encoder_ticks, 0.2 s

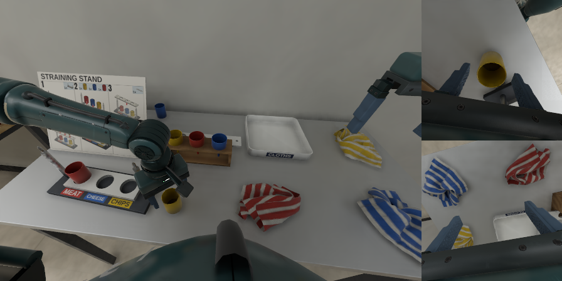R joints -16 129 32 111 -52 86 -144, 375 -300 295, 0 0 -100, 0 100 0, 110. L joints 106 42 -116 132 88 -70 128, 316 140 70, 0 0 -100, -64 77 0, 74. Torso joints 395. Base. Head 6 43. Camera 112 8 478, 73 7 -68, 10 -100 0
1862,3513,2414,3307,1460,3031,410,110,3255,2522,723,3554,3052,1246,3502,74,395,0,0,2048,2112,2537

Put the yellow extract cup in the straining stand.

1862,3513,2414,3308,1460,3030,410,110,3235,2516,713,3548,3026,1257,3510,74,395,0,0,2048,2112,2537
